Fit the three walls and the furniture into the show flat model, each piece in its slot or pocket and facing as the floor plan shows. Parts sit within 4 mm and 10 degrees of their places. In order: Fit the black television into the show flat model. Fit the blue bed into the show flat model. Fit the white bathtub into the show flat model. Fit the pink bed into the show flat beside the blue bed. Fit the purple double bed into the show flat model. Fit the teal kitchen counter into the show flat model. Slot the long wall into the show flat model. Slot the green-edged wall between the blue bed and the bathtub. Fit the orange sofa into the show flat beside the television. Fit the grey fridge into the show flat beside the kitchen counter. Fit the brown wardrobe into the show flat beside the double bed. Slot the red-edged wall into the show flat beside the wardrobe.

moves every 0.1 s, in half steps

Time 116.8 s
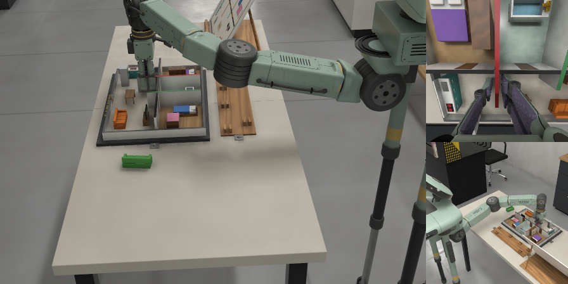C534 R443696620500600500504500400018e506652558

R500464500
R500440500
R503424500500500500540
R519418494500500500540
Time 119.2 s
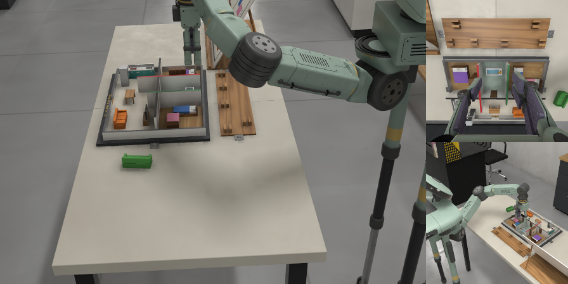C534 R478668607500600500504500400060e517637531

done
